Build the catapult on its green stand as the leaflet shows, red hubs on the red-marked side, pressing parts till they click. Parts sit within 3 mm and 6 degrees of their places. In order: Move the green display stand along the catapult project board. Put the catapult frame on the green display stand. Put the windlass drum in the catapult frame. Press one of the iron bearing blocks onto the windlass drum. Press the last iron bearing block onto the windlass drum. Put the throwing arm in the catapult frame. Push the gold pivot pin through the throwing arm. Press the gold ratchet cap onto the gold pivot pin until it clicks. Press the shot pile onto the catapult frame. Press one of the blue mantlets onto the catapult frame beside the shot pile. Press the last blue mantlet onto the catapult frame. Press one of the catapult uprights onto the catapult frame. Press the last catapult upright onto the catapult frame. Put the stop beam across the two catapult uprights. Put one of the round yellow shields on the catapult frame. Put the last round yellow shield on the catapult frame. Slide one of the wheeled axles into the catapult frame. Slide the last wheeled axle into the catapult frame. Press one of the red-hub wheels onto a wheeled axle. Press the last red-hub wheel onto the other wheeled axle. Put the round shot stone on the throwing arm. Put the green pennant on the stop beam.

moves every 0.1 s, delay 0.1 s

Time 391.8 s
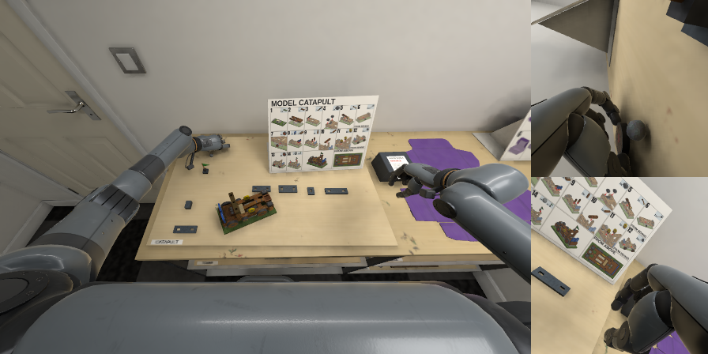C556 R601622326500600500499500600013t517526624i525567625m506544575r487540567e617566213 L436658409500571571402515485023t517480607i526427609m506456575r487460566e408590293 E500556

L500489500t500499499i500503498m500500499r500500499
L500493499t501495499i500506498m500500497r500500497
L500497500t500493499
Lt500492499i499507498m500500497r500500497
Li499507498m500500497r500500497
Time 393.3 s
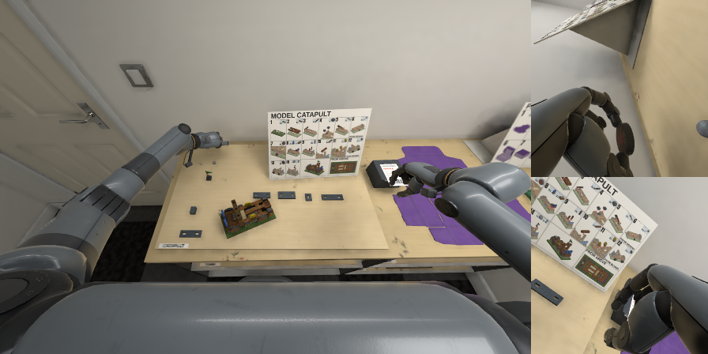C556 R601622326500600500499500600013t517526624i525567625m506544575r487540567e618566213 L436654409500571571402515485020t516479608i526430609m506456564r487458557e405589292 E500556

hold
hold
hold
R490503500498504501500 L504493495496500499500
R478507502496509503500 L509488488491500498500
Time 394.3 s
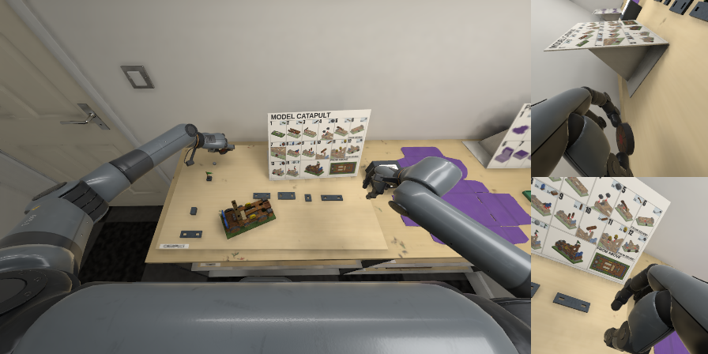C556 R579629327490599487529515594013t517526624i525567625m506544575r487540567e619574227 L447651393508590542404518479020t516479608i526430609m506455563r486457556e397582290 E500556

R451517496492521509500 L526498463474500490500e500495503
R451517491493521509500 L526499463474501489500e502497502
R451517488493521509500 L526499462475501488500
R452517487494521510500 L527500462475500487500
R453517486495520510500 L526500463475500487500
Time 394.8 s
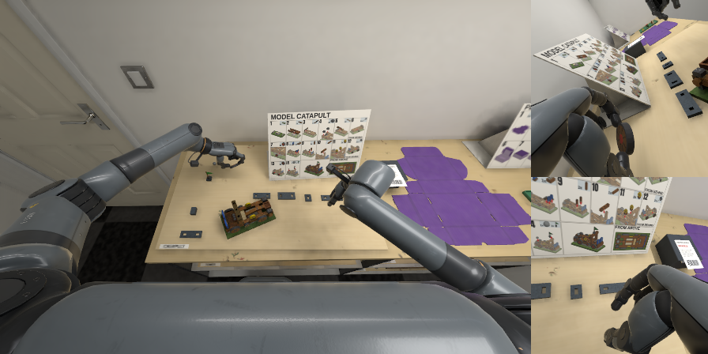C556 R552639323468593482560535572013t517526624i525567625m506544575r487540567e610593241 L462651371527596497408524469020t516479608i526430609m506455563r486457556e396581290 E500556

R453517484496520510500 L526500462476501486500
R453517482497520511500e471526494 L526501462476501485500
R453517481497520511500e471522490 L526504462477500485500e509516495
R454517481498520511500e468521486 L525509464479500486500e512518494
R453517481499520511500e467519482 L517521474484500489500e518520497
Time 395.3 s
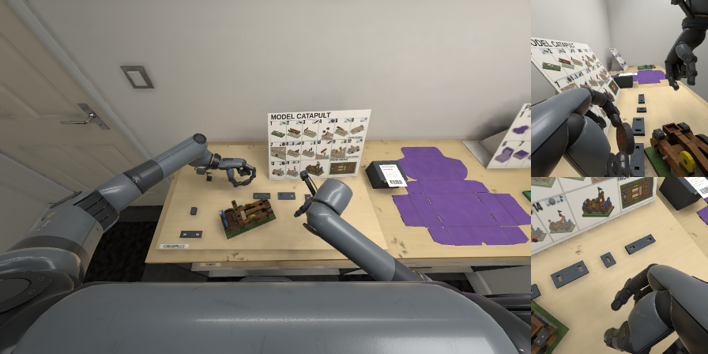C556 R525648314445583493574552542013t517526624i525567625m506544575r487540567e594609240 L477652349550575458416532456020t516479608i526430609m506455563r486457556e400588288 E500556

R453517482499520511500e467516480 L510530486491500493500
R454517485500520511500e467513480 L505530493496500497500
R457516487501519510500e469510481 L502524496
R464515491501515508500 L501517497
R472513495501511507500 L501512497
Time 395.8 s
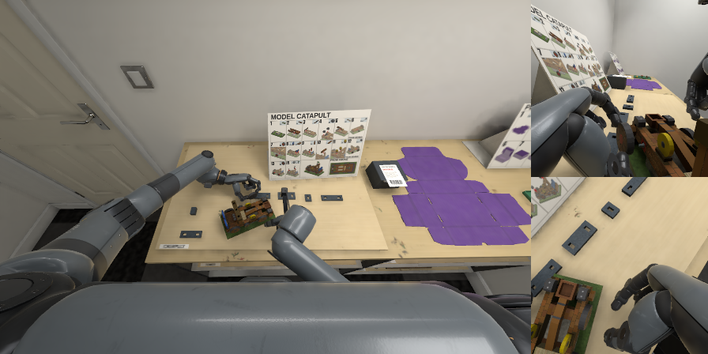C556 R500657306432571516573567515013t517526624i525567625m506544575r487540567e576617230 L482665342557564449419534452020t516479608i526430609m506455563r486457556e411597288 E500556

R481512499501507504500 L501507498
R490511504501504502500
R496507504
R499502501
hold
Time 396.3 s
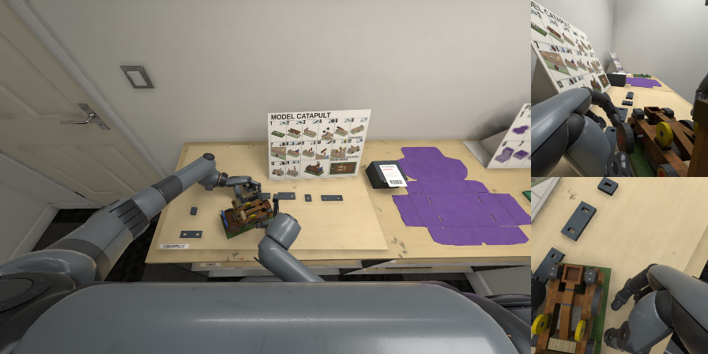C556 R493662306430567524571570508013t517526624i525567625m506544575r487540567e568619227 L482668342557565449419533452020t516479608i526430609m506455563r486457556e413598288 E500556

hold
R499499504 L503500498499507499500
R498500507 L506501495499512499500
R498500508 L507500495499509500500
R499500505 L504500495
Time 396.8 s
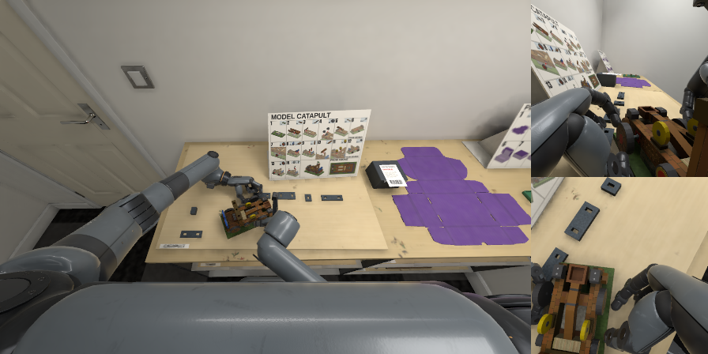C556 R492662308430567524570570509013t517526624i525567625m506544575r487540567e567619229 L484668340552564443415534461020t516479608i526430609m506455563r486457556e418597291 E500556

R499500501 L501499496500501500500
hold
hold
hold
hold
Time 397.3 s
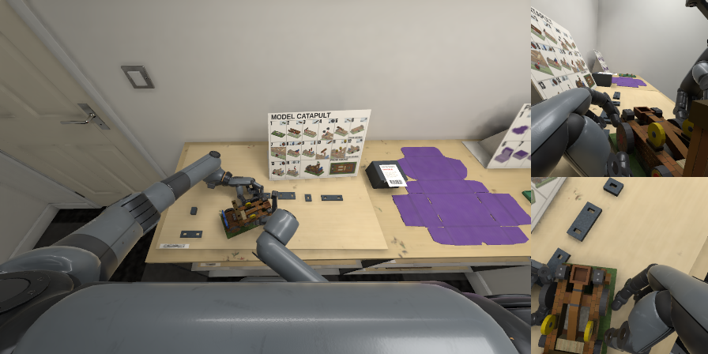C556 R492662309430567524571570509013t517526624i525567625m506544575r487540567e567619230 L484668339550564442414534462020t516479608i526430609m506455563r486457556e419597292 E500556

Lt501492497i500506499
L500500499
L500501500
hold
hold
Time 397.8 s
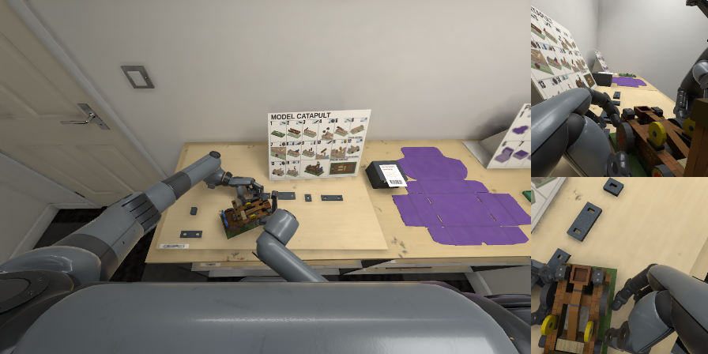C556 R492662309430567524571570509013t517526624i525567625m506544575r487540567e567619230 L484668339550564442414534462020t516478608i526429609m506455563r486457556e419597292 E500556

hold
hold
R499500501 L499499499499499500500
R499500503 L498499498498499499500
R499500503 L499500497
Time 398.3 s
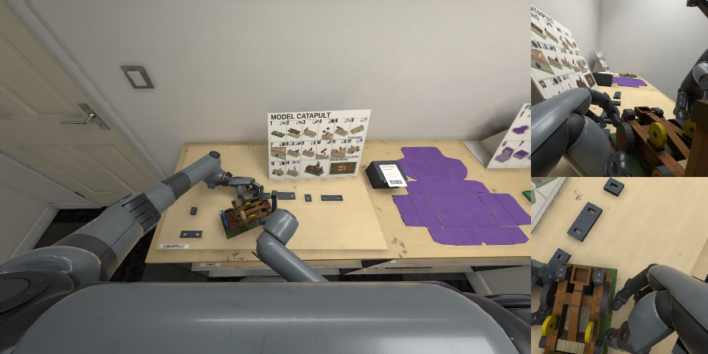C556 R491662309430567524570570509013t517526624i525567625m506544575r487540567e566619230 L484668339551563441414533461020t516478608i526429609m506455563r486457556e419597292 E500556

R499500502 L501500497499500500500
L502500498
L502501499
hold
R500500501 L500499499
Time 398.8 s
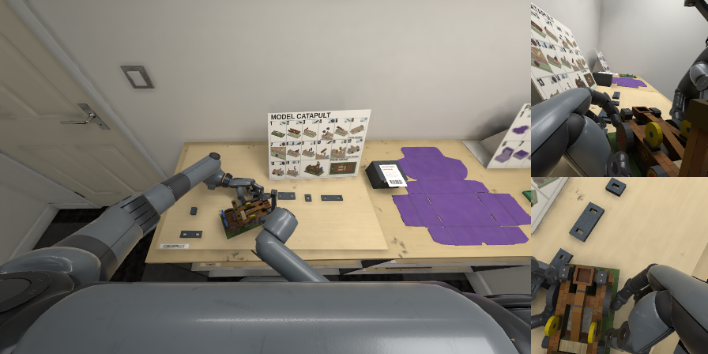C556 R491662310430567524570570509013t517526624i525567625m506544575r487540567e566620231 L484668338551562441414533461020t516478608i526429609m506455563r486457556e418598291 E500556

L500499498
hold
hold
hold
L500500500502500495500
L500500499504500492500t501494498i500506499
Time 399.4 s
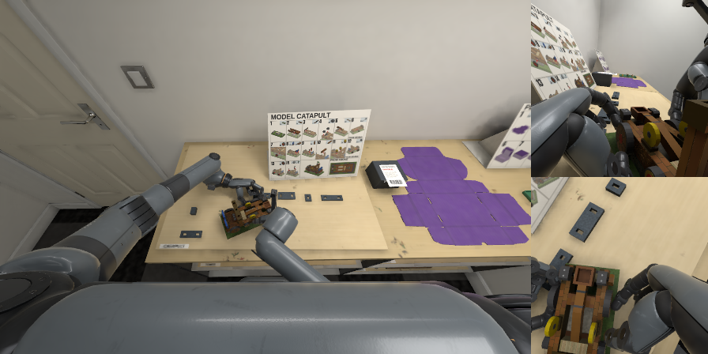C556 R491662310430567524571570509013t517526624i525567625m506544575r487540567e566620231 L484668337551562441414533461020t516478608i526429609m506455563r486457556e417598290 E500556

L501500499502500494500t500498499i500502499
Lt500501500i500499500
Lt500502500i500499500
Lt500503500i500498500
Lt500503500i500497500
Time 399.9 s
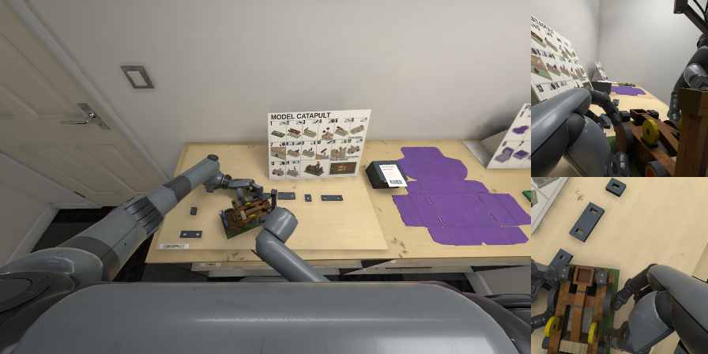C556 R491662310430567524571570509013t517526624i525567625m506544575r487540567e566620231 L485668337556560443417541462021t515479608i526428609m506455563r486457556e420599290 E500556

Lt500503500
Lt501503500
L499500501t501503500
Ri500500499 L498500504
L497501507
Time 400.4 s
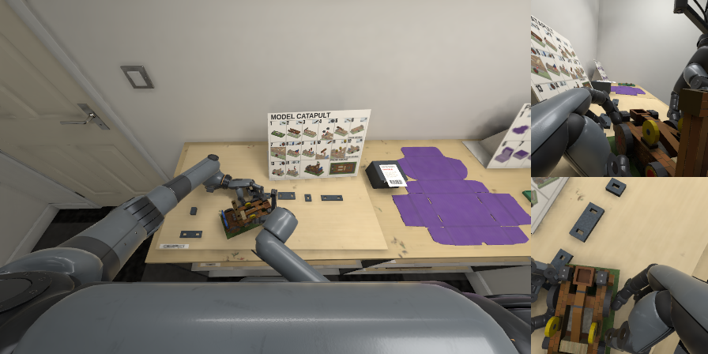C556 R491662310430567524571570509013t517526624i525567625m506544575r487540567e566620231 L485668337556560442417541462026t516483607i527425610m506455563r486457556e420599291 E500556

L496500509t501500500m500501502r500501502
L496500507500500501500t502498500i500503499m500501512r500502510
L495500504499500505500t501495500i499506499m500501511
L494501499496500509500r500501507
Ri500500501 L493502497495500511500t500496500i500505500
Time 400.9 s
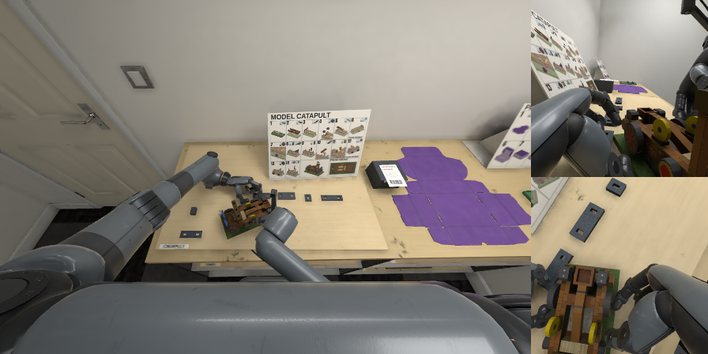C556 R491662310430567524570570509013t517526624i525567624m506544575r487540567e566620231 L482668341554561442416538462023t517482607i526428609m506456573r487460564e423597293 E500556

L493502496495500512500t500497500e483493499
L493502496495500512500
L493502497495500511500t500497500
L496501498497500507500t500501500i500501500
Lt500499499i500504499m500500499r500500499
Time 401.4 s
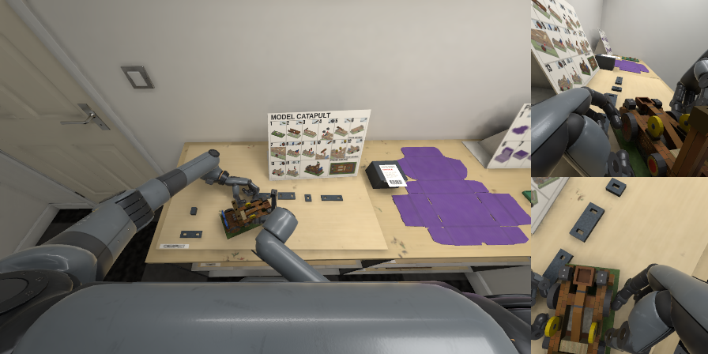C556 R491662310430567524570570509013t517526624i525567625m506544575r487540567e566620231 L478670338541565436410515459016t517477607i526433609m506456575r487460566e415595293 E500556

L500500500t500501500i500501500m500500501r500500501
Lt500497499i500502499m500500499r500500499
Lt500498501i500498501m500500501r500500501
hold
hold
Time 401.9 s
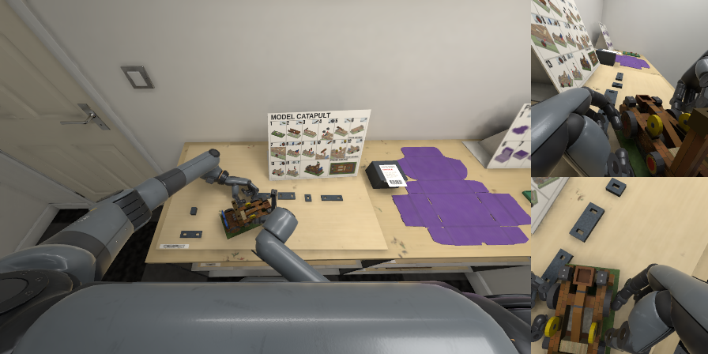C556 R491662310430567524571570509013t517526624i525567625m506544575r487540567e566620231 L478670338539565435410513459013t517475607i526435608m506456574r487460566e414594293 E500556

R501500501 L503501498i500499500
R502501501 L505502496
R501501503 L505502495
R498500505e499501508 L504501494
R496499507 L504502492
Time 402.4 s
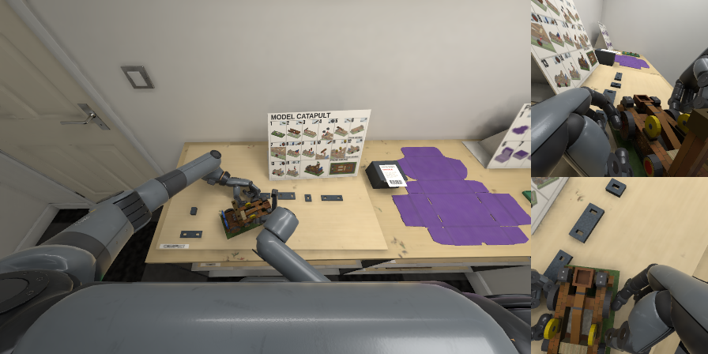C556 R492662311430567524571570508013t517526624i525566625m506544575r487540567e566620231 L479670337539565435410513459013t517475608i526433608m506456575r487460567e414595292 E500556

R496499509501500500500 L504503491
R496499509 L504504491i500498503
hold
R497498506i500503501 L503503494i500497504
R498498503 L501502496i500496505
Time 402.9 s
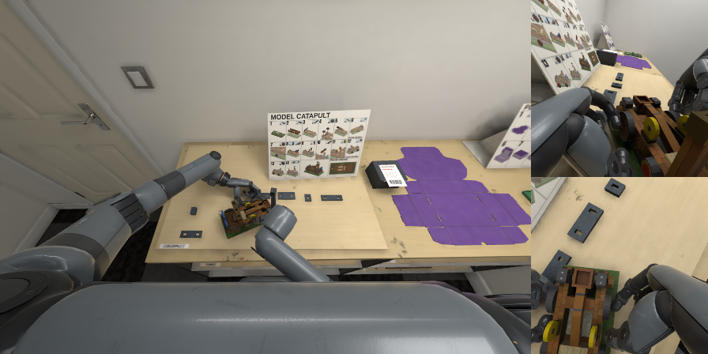C556 R491663311431569523572569507012t517526624i525565624m506544575r487540567e565620233 L480670337541565436411513457012t517474608i526435606m506456575r487460567e413595291 E500556

R500499500 L499501500
R502499496 L498500503i500496504
R502500496i500502500 L499500503
Ri500500499 Li500500499
Ri500499500 Li500502498
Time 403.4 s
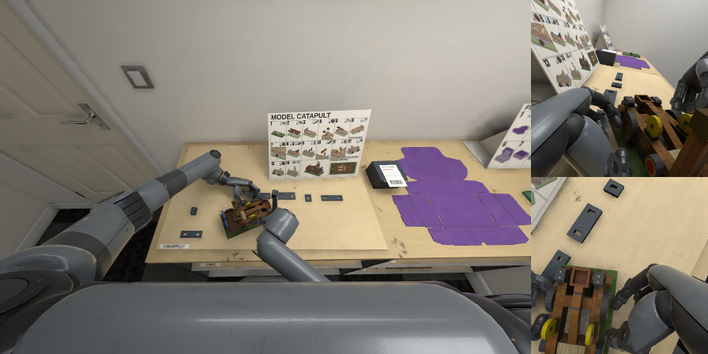C556 R492662310430568524571570508014t517526624i525568625m506544575r487540567e567619230 L479670338540565435410513458015t517474608i526431612m506456575r487460567e415595292 E500556

Ri500499500 Li500502498
hold
hold
L500499500
hold
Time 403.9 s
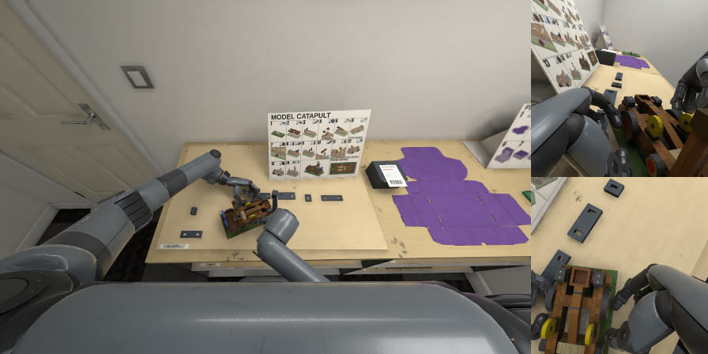C556 R492662310430568524571570509013t517526624i525567625m506544575r487540567e567619230 L479670338539565435410513459014t517475608i526433609m506456575r487460567e415595292 E500556

hold
L502500501502497497500t500506500i501495500
L504499502504494494500t500509500i501491499
L504497502505493493500
L505497502505493492500
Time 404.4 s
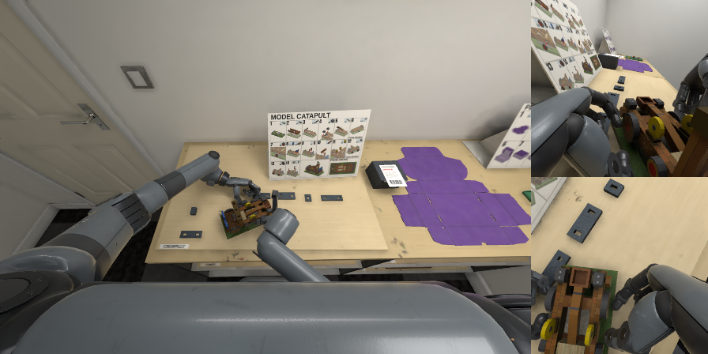C556 R492662310430568524571570509013t517526624i525567625m506544575r487540567e567619230 L480670339545565439412518455021t517479608i526428609m506456575r487460567e413596290 E500556

L505498502505492492500i500499500
L506498501505492492500
L503499501504495495500
L501500500
L502499497
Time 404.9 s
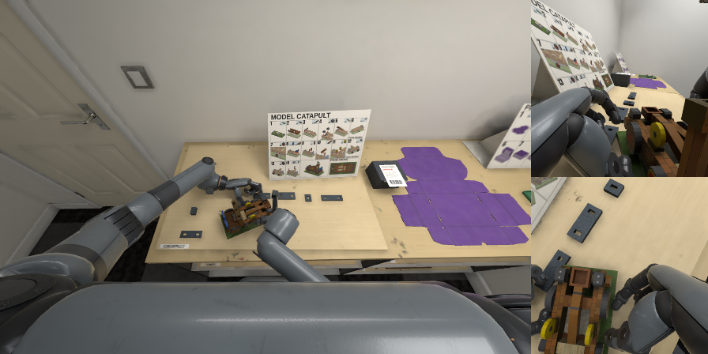C556 R492662310430568524571570509013t517526624i525567625m506544575r487540567e567619230 L483669340560564452422534447027t517483608i527424609m506456575r487460567e410600284 E500556

L504499494e496499499
L503500493e496499499
L502500495e497500498
L501501496e498501499
hold
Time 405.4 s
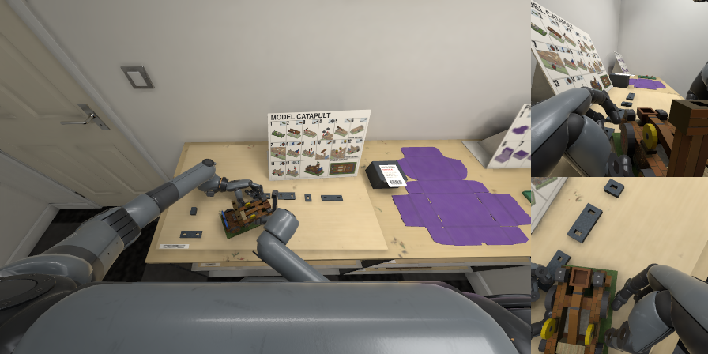C556 R492662310430568524571570509013t517526624i525567625m506544575r487540567e567619230 L484668338560564452422534447027t517483608i527424609m506456575r487460567e408599283 E500556

hold
Lt500497499i500503500
Lt500495499i500505500
L501500500t499495500
Li499505500
Lt499502500i499505500
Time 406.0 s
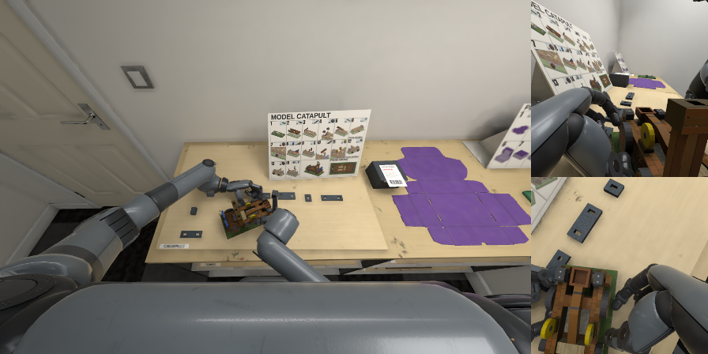C556 R492662310430568524571570509013t517526624i525567625m506544575r487540567e567619230 L484668337560564452422533447021t518480607i526428609m506456575r487460567e408599283 E500556

Lt500501500i500501500
Lt500497499i500502499m500500498r500500498
Lt500494499i500503499m500500497r500500497
Lt500496499i500503499
Lt500494498i499506498m500500497r500500497
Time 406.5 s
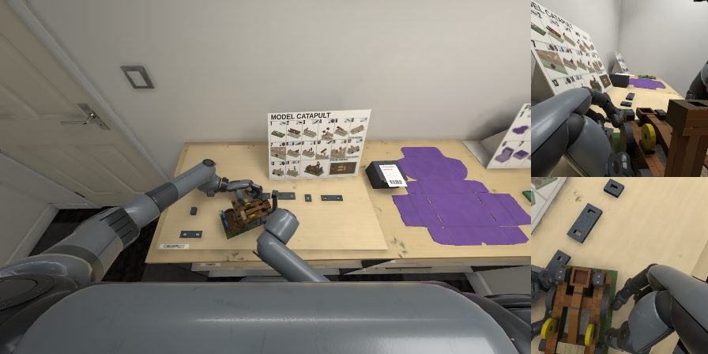C556 R492662310430568524571570509013t517526624i525567625m506544575r487540567e567619230 L484668338560564452422534447020t518480608i526430609m506456574r487460565e408599283 E500556

Lt500493499m500500497r500500497
L500500501t500493498i499508497m500500497r500500497
L499500502t501492498m500500497r500500497
hold
L500501502t501493498m500500497r500499497
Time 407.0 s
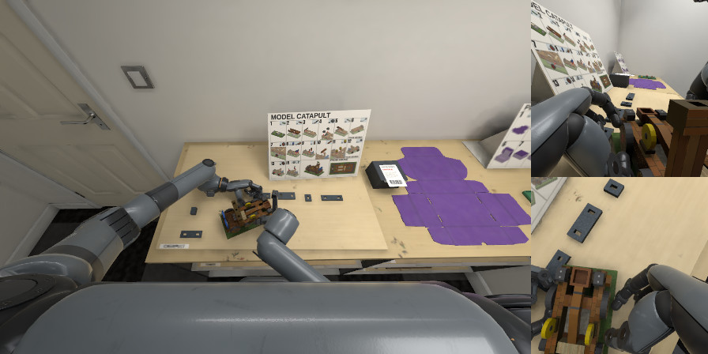C556 R492662310430568524571570509013t517526624i525567625m506544575r487540567e567619230 L484668338560564452422534447020t517479608i526430609m506456569r487460561e408599283 E500556

Lt501495499i500505499m500500497
L500500501i500506498m500500497r500499498
Lt500494498m500500497r500499498
Lt500493497i499507497m500499498
Lt500495498i499505498
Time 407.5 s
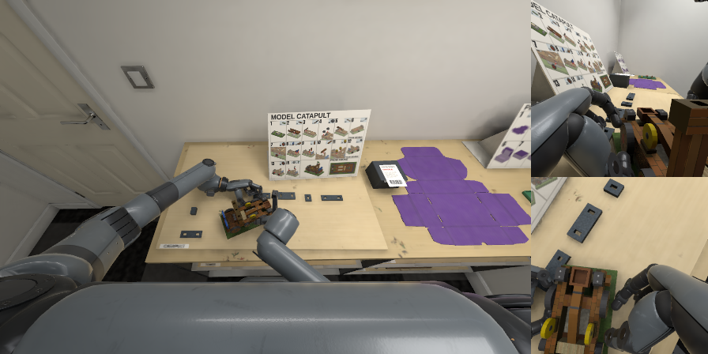C556 R492662310430568524571570509013t517526624i525567625m506544575r487540567e567619230 L484668338560564452422534447020t518479608i526430609m506456565r487458557e408599283 E500556

L500500502t500499500i500502500m500500501r500500501
Lt500501500i500499500
L500500502t500502500i500498500
Lt500503500i500497500
Lt500503500i500496500m500501502r500501502
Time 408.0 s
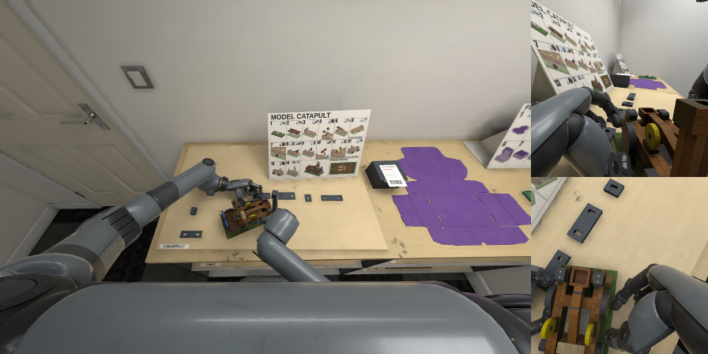C556 R492662310430568524571570509013t517526624i525567625m506544575r487540567e567619230 L484668339560564452422534447022t517480608i526429609m506456565r487458558e409599283 E500556

Lm500501503
Li500498500r500501502
Lt500501500
hold
hold
R502490496 L496496507
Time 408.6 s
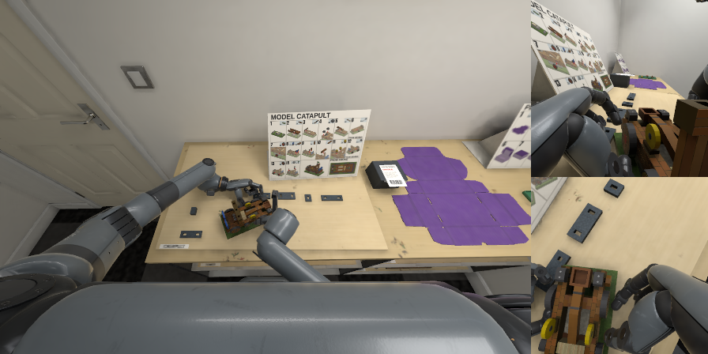C556 R492662310430568524571570509013t517526624i525567625m506544575r487540567e567619230 L484668339560564452422534447026t517483608i526425609m506457568r487459560e409599284 E500556

R504478494500498499500 L492490515
R504465498499496498500e502501507 L490482521t500499500m500500502r500500502
R507456504499494497500e500502517 L490477523m500500505r500500504
R518456512499489495500e504502525 L490477523m500500505r500500505
R530463517499483493500e513499530 L492481519m500500504r500500504
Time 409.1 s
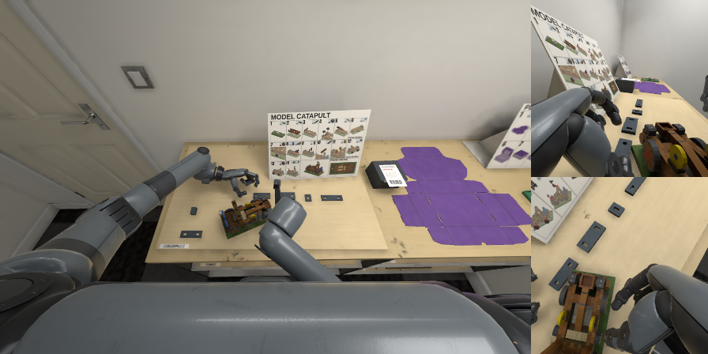C556 R495645310431570518572568514013t517526624i525567625m506544575r487540567e567620233 L479660348560564452422534447025t517483608i526425609m506457571r487459563e409596288 E500556

R542477518499478490500 L496489510m500499503
R550489518500475489500 L499496503r500500502
R552496516501474488500
R552498513502474488500
R553499512503475488500e544475503
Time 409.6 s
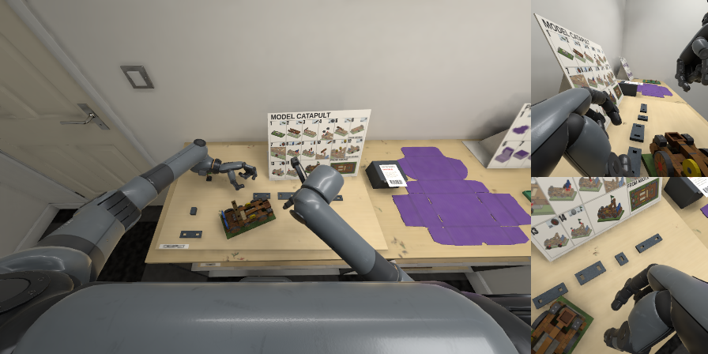C556 R520637318444583490571553546013t517526624i525567625m506544575r487540567e581615245 L477656352560564452422534447025t517482608i527425609m506456575r487459567e409593290 E500556

R553499511504475489500e544471497
R553499509505474490500e541469490
R553499508507474490500e538467484
R553499506508474490500
R553499503508474491500
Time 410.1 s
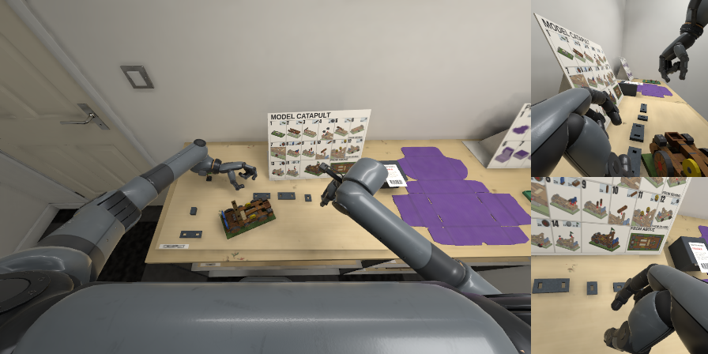C556 R550637323470593478548534581013t517526624i525567625m506544575r487540567e604599242 L478656352560564452422534447025t517482608i527425609m506456575r487459567e409593290 E500556

R553499499509474491500
R553500494510474492500
R553500486510475494500
R551500479510476495500
R547500472510478496500
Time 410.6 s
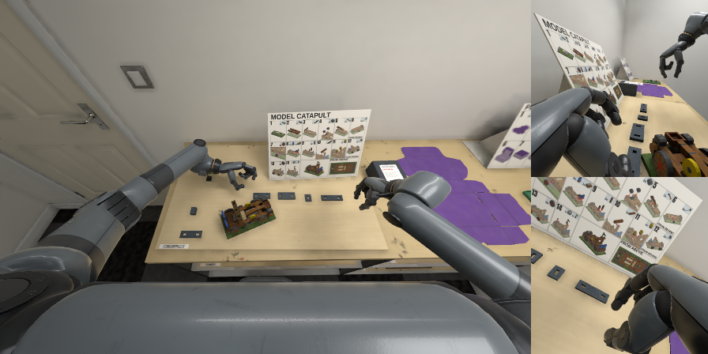C556 R580637320493599486506515599013t517526624i525567625m506544575r487540567e617577222 L477656352560564452422534447025t517482608i527425609m506456575r487459567e409593290 E500556

R543501468509479496500
R537501470508482497500e489471462
R530500476506486498500e488485473
R518500486504493499500e492493485
R506501496501498499500e497499494
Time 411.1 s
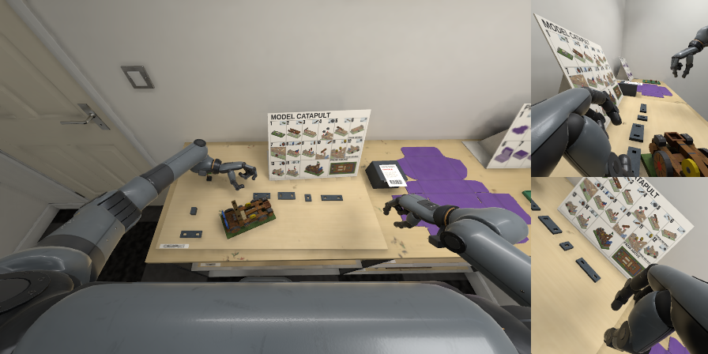C556 R601637307499600500474500596013t517526624i525567625m506544575r487540567e613560201 L478656352560564452422534447025t517482608i527425609m506456575r487459567e409593291 E500556

hold
hold
hold
Lt500502503i500496505m500500504
Lt500509511i501487513m500495522
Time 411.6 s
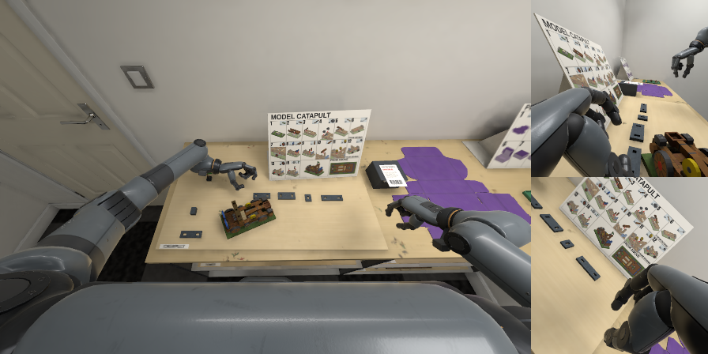C556 R601637306500600500473500596013t517526624i525567625m506544575r487540567e612560199 L478656352560564452422534447026t517482608i527425610m506456575r487459567e409593290 E500556

Lt499520514i502476514m500472543
Lt500525510i502475507m500448542
Lt500521503m500448525
Lm500463507
Li500498500m500483500
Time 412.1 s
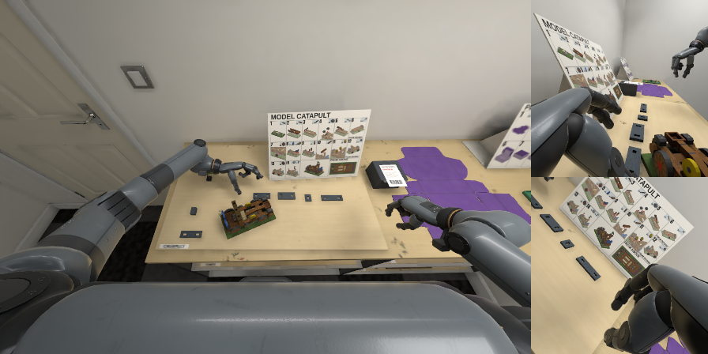C556 R601637306500600500473500596013t517526624i525567625m506544575r487540567e612560199 L478656352560564452422534447094t517510622i529395623m506404625r487459567e409593290 E500556

hold
hold
Lm500499500
L500498501t500498501i500502501m500504500
L498490502501499501500t500492501i499508501m500509500
L493482505502497504500t500489501i499511501m500513500
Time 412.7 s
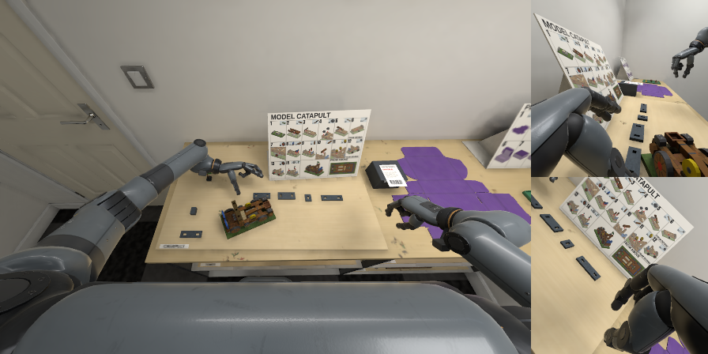C556 R601637306500600500473500596013t517526624i525567625m506544575r487540567e612560199 L478655352560564452422534447096t517513622i529394624m506394624r487459567e409593291 E500556

L481484514506493509500t500487501i499512500m500513500
L469490524509488514500i499511500m500513500
L462494530510486518500i499512500m500512500e472475495
L461497533510485519500i499512500m500512500e476472498
L461499534510485520500t500498498i499512500m500512500
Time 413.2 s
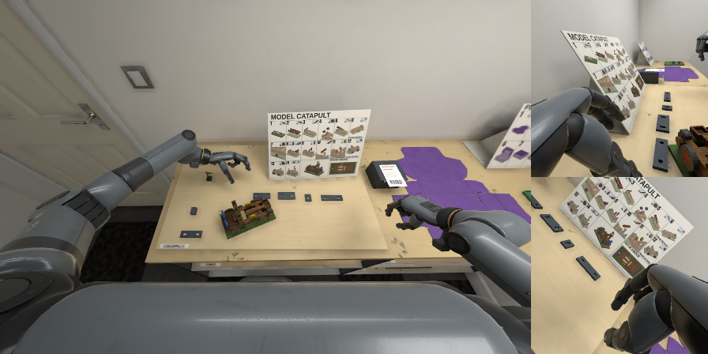C556 R601637306500600500473500596013t517526624i525567625m506544575r487540567e612560200 L465649362551580469425524438066t517497625i527413625m506414624r487459567e396584287 E500556

L461499533509485521500t500492499i499512500m500512500
L461499533508485522500t500488500i499512500m500511500
L461500534507485522500t500488500i499505500m500505500
L463503534506485521500t500488500i500504500m500504500
L466508531505486520500t500489500i500502500
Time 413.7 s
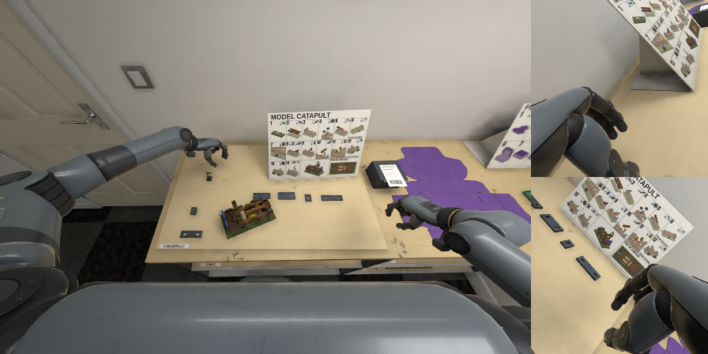C556 R601637306500600500473500596013t517526624i525567625m506544575r487540567e612560199 L442649381521598493439508421039t517486624i526431625m506431624r487459567e389570289 E500556

L478518521503490514500t499500500m500501500
L490526510502495507500t500497499i500504499m500503499r500500499
L497527502t500496500i500501500m500500501r500501500e511511505
L499522500m500500501
L500512500t500496500m500499500
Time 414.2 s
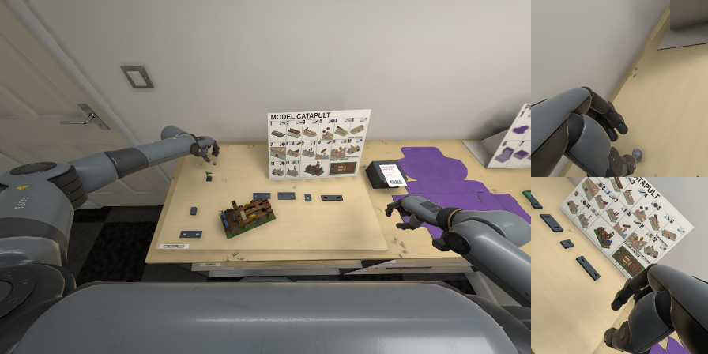C556 R601637306500600500473500596013t517526624i525567625m506544575r487540567e612560199 L431659391501600500451500413027t517477623i525434624m506434624r487460566e394571294 E500556

L500504499500500501500t500498500i500499500
L500500500
hold
L500501500
L499507502
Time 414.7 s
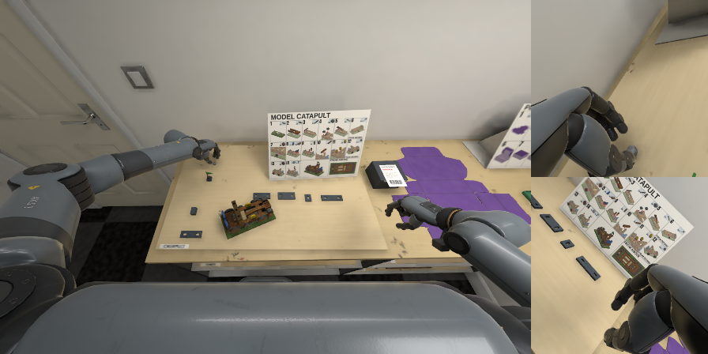C556 R601637306500600500473500596013t517526624i525567625m506544575r487540567e612560199 L431662391500600500451500413024t517474623i525433625m506433624r487460567e396573295 E500556

L499514504
L499516503
L500513501
L500510500
L500507500
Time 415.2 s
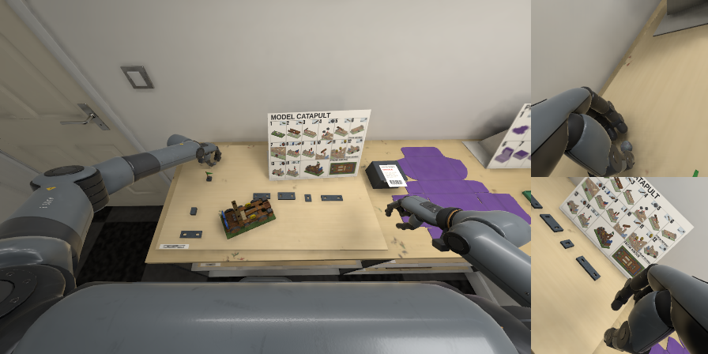C556 R601637306500600500473500596013t517526624i525567625m506544575r487540567e612560199 L430669392500600500450500413024t517474623i525433625m506433624r487460567e400577296 E500556

L500504500
hold
hold
Lt500498500i500503500m500502500
Lt500496500i500505500m500504500
Lt500496500m500504500
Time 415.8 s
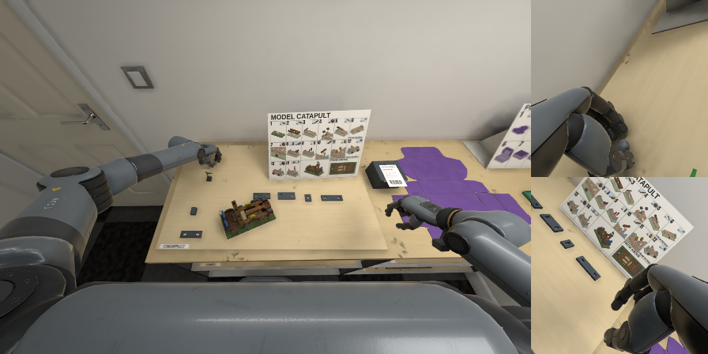C556 R601637306500600500473500596013t517526624i525567625m506544575r487540567e612560199 L430671392500600500451500413022t517473623i525434625m506434624r487460567e401578296 E500556

Lt500496500i500505500m500504500
Lt500496500i500505500m500504500
Lt500496500i500505500m500504500
Lt500498500m500504500
Lt500501500i500500499m500505500
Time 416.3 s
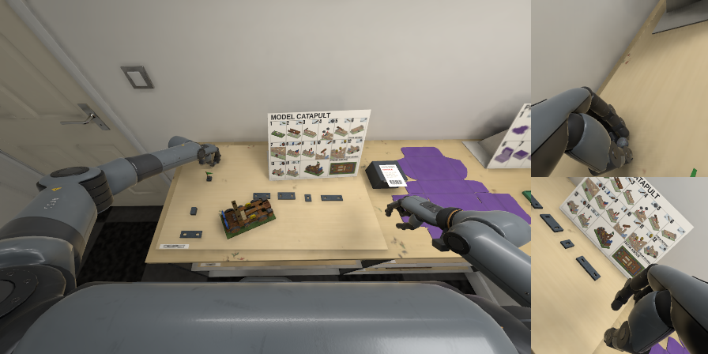C556 R601637306500600500473500596013t517526624i525567625m506544575r487540567e612560199 L430670392500600500451500413011t517468624i525440625m506440624r487460567e401578296 E500556

Lt500498499i500503499m500500499
L500498500t501492498i500504499m500501499r500499499
L500495500t501489497i500506499m500501499r500500497
L500491500m500503499
L500489500r500500497
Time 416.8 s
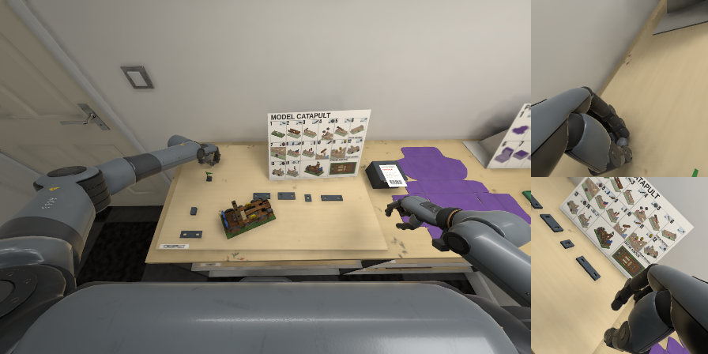C556 R601637306500600500473500596013t517526624i525567625m506544575r487540567e612560199 L430669392500600500451500413009t517467623i525441625m506441624r487460565e401577296 E500556

L500493500r500500497
Li499506498r500500497
Lr500500497
L500500500t501491498i499507498r500500497
L500498500
L500489500m500504498r500499498
